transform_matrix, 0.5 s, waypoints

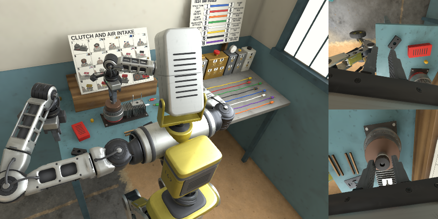R 489 83 911, 1 1 -100, 100 3 1, 34. L 286 374 977, 0 0 -100, 97 -26 -1, 23. Base. Camera -381 362 1696, 60 -42 -68, -49 -87 10
right matrix: -0.026 1.000 0.007 0.489 1.000 0.026 0.006 0.083 0.006 0.007 -1.000 0.911; gripper: 0.034
left matrix: 0.259 0.966 -0.005 0.286 0.966 -0.259 0.003 0.374 0.002 -0.005 -1.000 0.977; gripper: 0.023
base: 0.000 0.000 0.000

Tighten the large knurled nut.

right matrix: -0.823 0.568 -0.001 0.488 0.568 0.823 0.005 0.084 0.003 0.004 -1.000 0.913
left matrix: 0.259 0.966 -0.004 0.286 0.966 -0.259 0.003 0.375 0.002 -0.005 -1.000 0.978
